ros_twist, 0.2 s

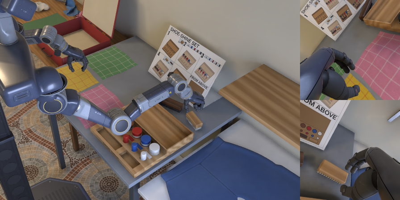R 708 -310 126, -1 1 -100, 98 -18 -1, 34, tips 15 22 125, 24 71 125, 6 71 125, -10 40 66, -21 39 60. L 363 193 183, 0 -1 -100, -94 33 0, 35, tips 15 -22 125, 24 -71 125, 6 -72 126, -10 -40 66, -22 -39 60. Base. Camera -196 -1164 1290, 45 59 -67, 82 -58 4

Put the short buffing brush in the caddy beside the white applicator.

right_twist: {linear: {x: 0.110, y: 0.019, z: -0.049}, angular: {x: 0.00, y: 0.00, z: 0.10}}
right_gripper: {position: 0.034}
right_thumb: {thumb_x: 0.000, thumb_y: 0.000, thumb_z: 0.000}
right_index: {index_x: 0.000, index_y: 0.000, index_z: 0.000}
right_middle: {middle_x: 0.000, middle_y: 0.000, middle_z: 0.000}
right_ring: {ring_x: 0.000, ring_y: 0.000, ring_z: 0.000}
right_little: {little_x: 0.000, little_y: 0.000, little_z: 0.000}
left_twist: {linear: {x: 0.000, y: 0.000, z: 0.000}, angular: {x: 0.00, y: 0.00, z: 0.00}}
left_gripper: {position: 0.034}
left_thumb: {thumb_x: 0.000, thumb_y: 0.000, thumb_z: 0.000}
left_index: {index_x: 0.000, index_y: 0.000, index_z: 0.000}
left_middle: {middle_x: 0.000, middle_y: 0.000, middle_z: 0.000}
left_ring: {ring_x: 0.000, ring_y: 0.000, ring_z: 0.000}
left_little: {little_x: 0.000, little_y: 0.000, little_z: 0.000}
cmd_vel: {linear: {x: 0.000, y: 0.000}, angular: {z: 0.00}}
